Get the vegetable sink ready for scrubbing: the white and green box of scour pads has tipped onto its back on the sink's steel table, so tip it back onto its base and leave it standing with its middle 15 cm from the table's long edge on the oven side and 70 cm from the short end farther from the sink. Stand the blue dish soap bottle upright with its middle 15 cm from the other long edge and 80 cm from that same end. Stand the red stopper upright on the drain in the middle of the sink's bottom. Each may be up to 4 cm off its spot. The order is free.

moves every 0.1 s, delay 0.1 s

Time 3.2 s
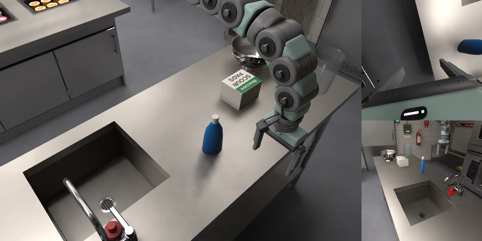C545 R564675379500600500437500577110e532577418

hold
B498499500
B494496500
B489492500
B483489500
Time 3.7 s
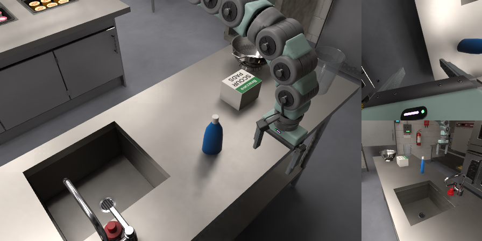C545 R564675382500600500437500578110e533577421

B477485500
B471481500
B467478500
B462476500
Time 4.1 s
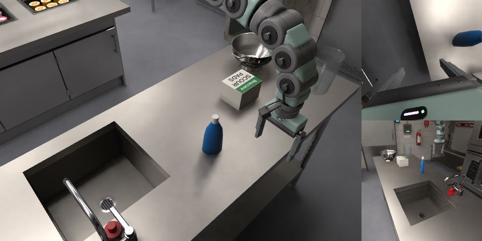C545 R568675393500600500437500578110e536577430

B458473499
B454470499
B451467500
B448465500
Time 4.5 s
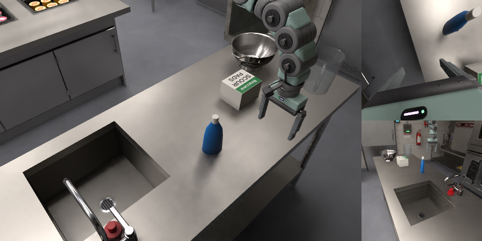C545 R575675415500600500437500578110e543577451

B445464500
B443463500
B442462500
B441461499
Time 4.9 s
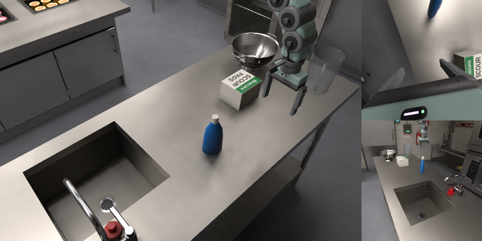C545 R584675443500600500437500578110e551577479

B441461499
B441462500
B442462500
B443463500
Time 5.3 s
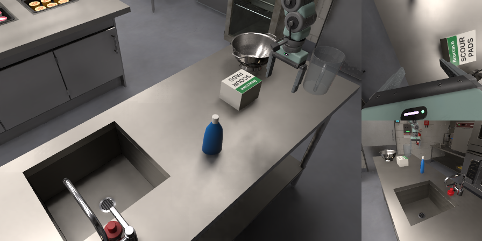C545 R593675473500600500437500578110e561577509

B445464500
B448466500
B451468499
B454470499
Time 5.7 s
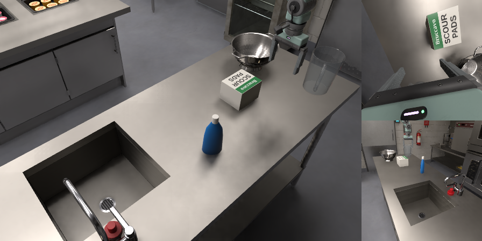C545 R602675501500600500437500578110e570577537

B458472500
B462475500
B467478500
B472481500
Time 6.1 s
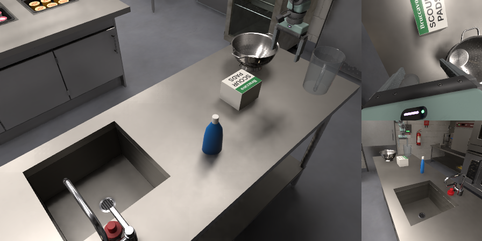C545 R609675524500600500437500578110e578577563

B477485500
B482489500
B488492500
B494496500
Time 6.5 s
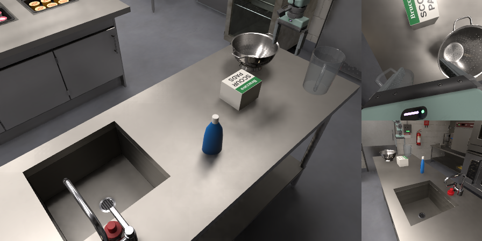C545 R612675532500600500437500578110e581577571

hold
hold
hold
hold
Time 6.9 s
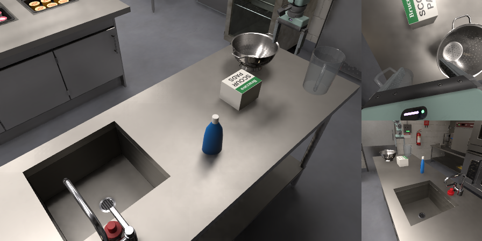C545 R612675533500600500437500578110e581577572

R494502494
R487504487499499499500
R479506479498499499500
R472508474498499498500
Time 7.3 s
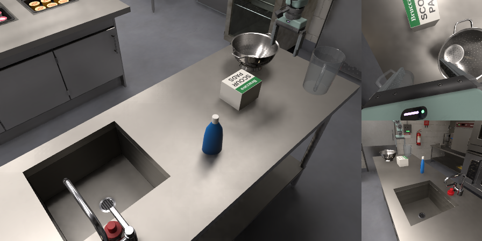C545 R608676530501600499437501577110e579578571

R466510472497499498500
R460513473497499498500
R459515476497498498500
R458516478497498498500
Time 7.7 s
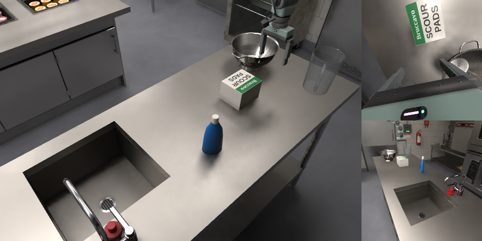C545 R594681518504600496435505576110e570582566

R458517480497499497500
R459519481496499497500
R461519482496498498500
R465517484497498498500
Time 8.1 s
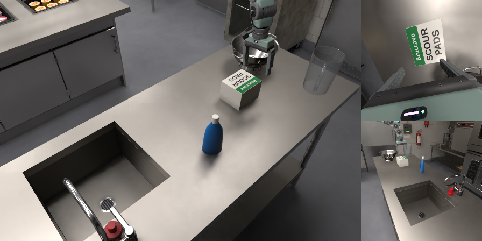C545 R576689510508599493434510574110e556590563

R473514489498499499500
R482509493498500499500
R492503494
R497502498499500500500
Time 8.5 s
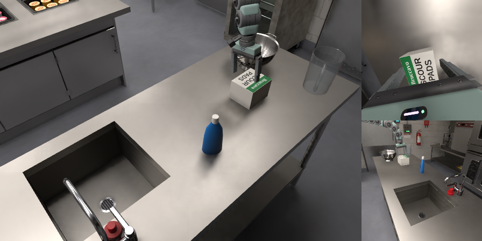C545 R565694505510599491433514573110e548599562

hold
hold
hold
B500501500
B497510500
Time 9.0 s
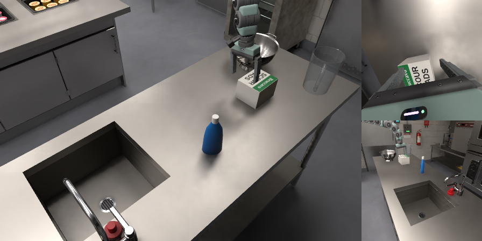C545 R565694505509599490433514573110e548599562

B493524500
B489535500
B488536500
B491528500
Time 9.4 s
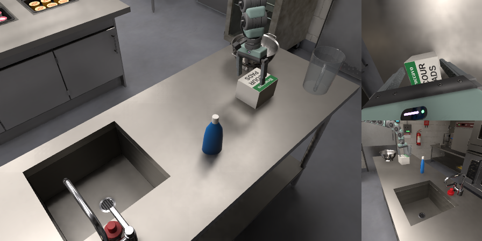C545 R573694500510599490433514573110e555599557

B496513500
hold
hold
hold
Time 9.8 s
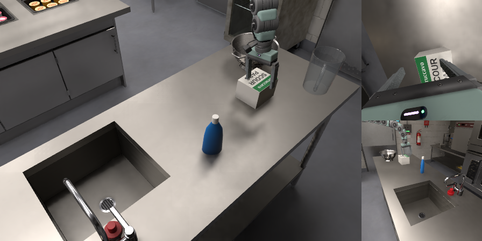C545 R580694495509599490433514573110e562599552

hold
hold
R506499508501500501460
R513499517502500501460
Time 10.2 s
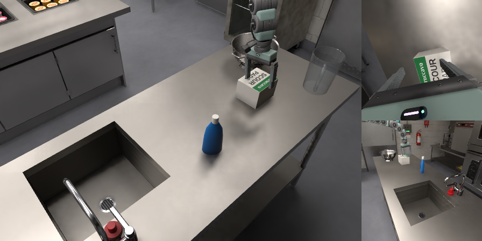C545 R579694496509599490433514573110e562599553

R519498526503500502460
R522498534504500503500
R525498537505500504460
R525497537505499504460
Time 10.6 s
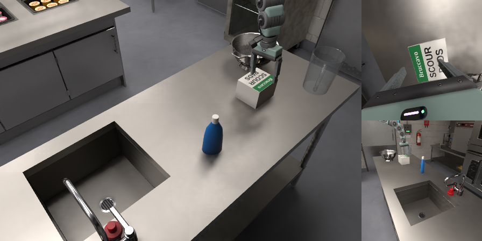C545 R587694506506600493433510573097e566590555

R527498537505499503462
R524499534505500503500
R518511526
R511523514
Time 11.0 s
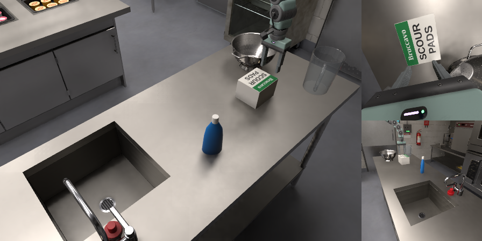C545 R597693521501600499432501573061e577585561

R505530505501500500500
R502531501
R499528499
R496524496
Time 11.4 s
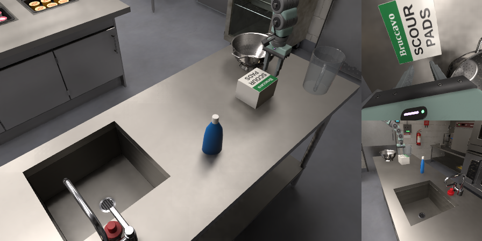C545 R600705525500600501432499573050e580593560

R492515492
R487504487
R484500486
R485501487
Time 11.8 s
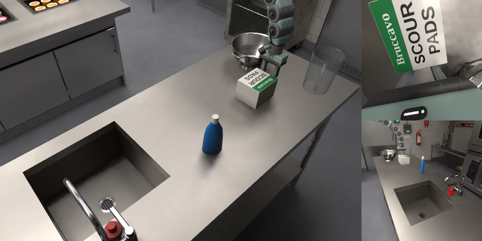C545 R597711522500600501432500573050e578600558

R485500487
R485499485
R485500485
R487499489500500500540
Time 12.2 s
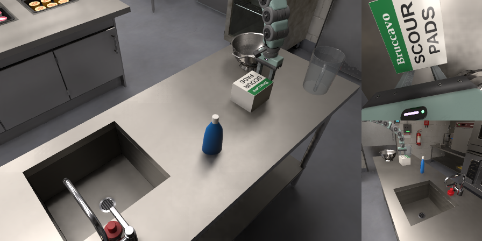C545 R589711515500600501432500573050e573605556

R496494496500500500540
R504486503499500500540
R506474504500500500540
R499464500500500500540
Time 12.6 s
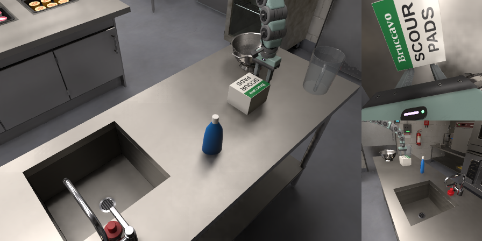C545 R588708514501600500432500573050e572602556

R489465488499500499540
R478474478497500497540
R472486469495500494540
R469496467495500494540
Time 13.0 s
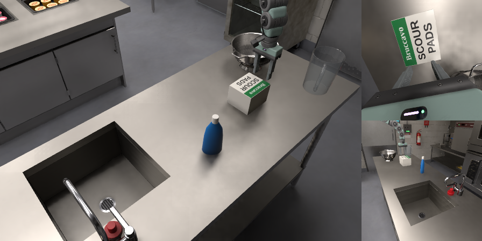C545 R584695509502600497432503573064e567590555

R475500472495500495537
R482501480496500497500
R491501490
hold
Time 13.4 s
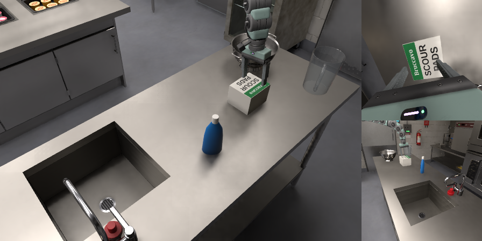C545 R574694498509599491433513573094e557597554

hold
hold
hold
R500500500
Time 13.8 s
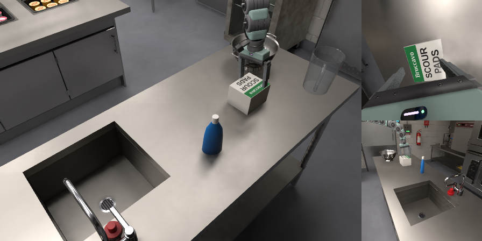C545 R573694497509599490433513573110e556598554

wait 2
R500502501
R500507502
R500509502
R501506501
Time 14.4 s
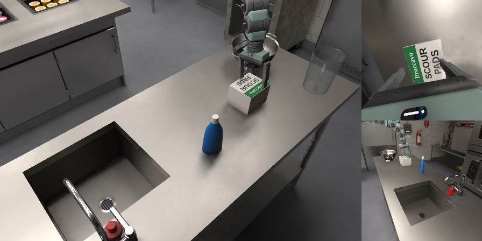C545 R573696497509599490433513573110e556598554

R500504500
R500503500
R500504500
R500503499
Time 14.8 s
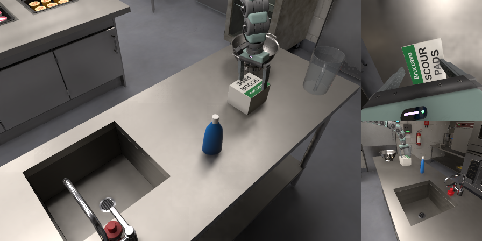C545 R573698498509599491433513573110e557601554

R500504499
hold
hold
hold
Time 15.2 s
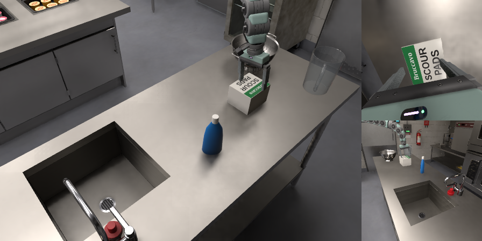C545 R573698498509599491433512573110e558601554

R500503500
R499504501
R497503502
R495503505
R494503507
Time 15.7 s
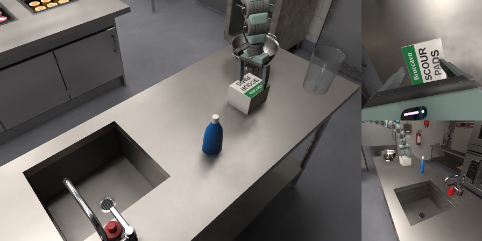C545 R573698498509599491433512573110e557601554

R492503509
R491502509499500498500
R491501509498500497500
R489502512498500497500
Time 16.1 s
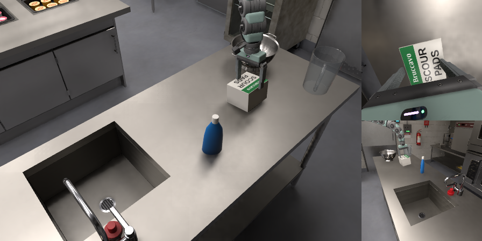C545 R570698500509599490433514573110e554597555

R488502513497500497500
R489503512497500497500
R489503512498500497500
R491503510497500497500
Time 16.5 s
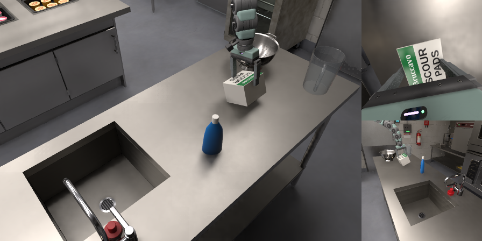C545 R565699506512598487434518572110e547593559

R489502512
R485495517
R482486520503500501500
R480481521505500503500
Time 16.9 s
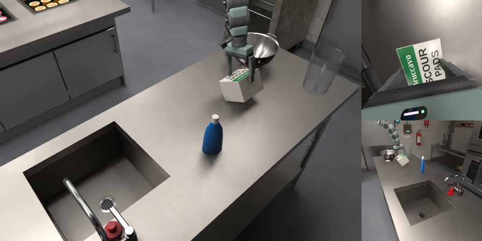C545 R561698510515597484434522572110e541591565

R481483521507499505500e503473502
R482487520508500506500e511473493
R484488517508500507500e513478492
R486490515508500507500
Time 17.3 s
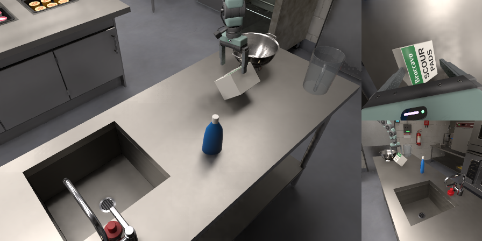C545 R553691519509599491433513573110e541581567

R491491512507500506500
R496494506505500504500
hold
hold
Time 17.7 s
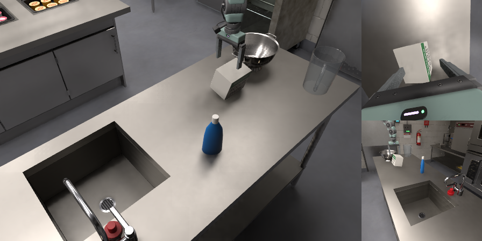C545 R549687524501600500432501574110e545576565

hold
R499507502
R498515504
R498523504
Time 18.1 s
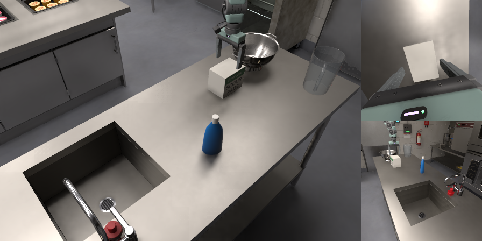C545 R548688524501600501432500574110e545577564

R499528503
R500528502
R500524501e498520497
R500519500e497518500
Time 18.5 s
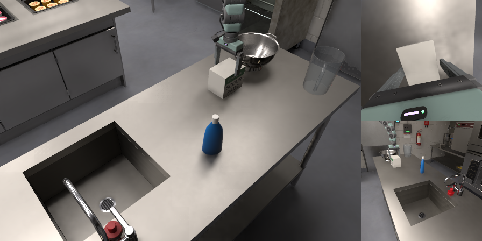C545 R548700525501600501432500574110e544586561

R500515501e496516503
R499508500
hold
hold
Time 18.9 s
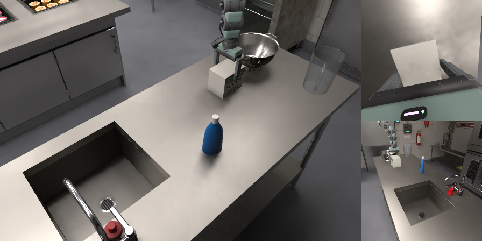C545 R548705525501600501432500574110e543591562

R500500500500500501496
hold
R501500500500500500500
hold
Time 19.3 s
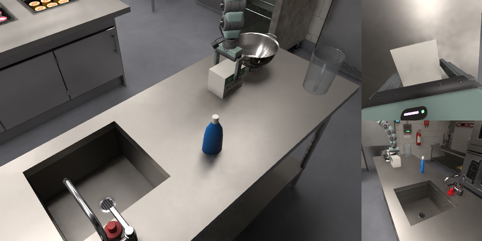C545 R548705525500600501432499574110e544590562

R500500500500500500496
hold
R500500500500500500496
hold
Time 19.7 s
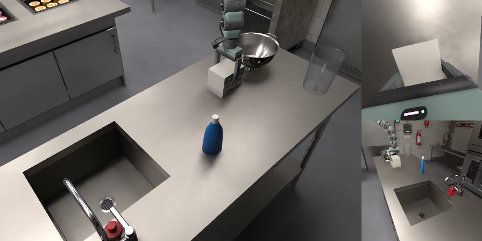C545 R548705525500600501432499574102e543590562

R500500500500500500496
hold
R500500500500500500496
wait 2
R500491500
R500482500
